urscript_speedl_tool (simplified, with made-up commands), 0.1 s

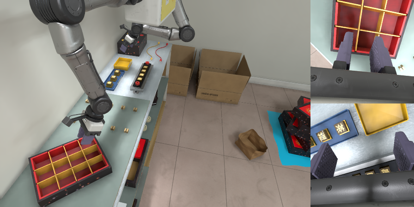R -170 642 1339, -43 89 14, 41 5 91, 94. L -246 632 512, -40 88 -26, -54 0 84, 30. Camera 835, 3 65 76, 100 -5 0

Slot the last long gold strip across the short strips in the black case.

halt
